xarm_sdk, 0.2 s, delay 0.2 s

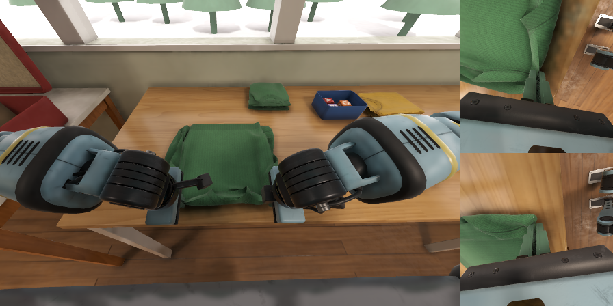R 382 -121 23, 24 -1 -97, -97 1 -24, 4. L 384 127 25, 25 0 -97, -97 1 -25, 4. Base. Head -1 50. Camera 217 -2 421, 65 -2 -76, -2 -100 0
right.set_servo_cartesian([382.1, -121.5, 23.1, -165.9, -0.1, -90.9])
right.set_gripper_position(28)
left.set_servo_cartesian([384.3, 126.7, 25.4, -165.7, 0.1, -90.3])
left.set_gripper_position(29)
base.move(0.0, 0.0, 0.0)
head.move(-1.4, 49.6)

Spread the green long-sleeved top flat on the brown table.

right.set_servo_cartesian([382.2, -122.4, 23.2, -166.1, -0.1, -90.9])
right.set_gripper_position(229)
left.set_servo_cartesian([384.7, 126.7, 25.7, -165.9, 0.1, -90.3])
left.set_gripper_position(229)
base.move(0.1, 0.0, 0.0)
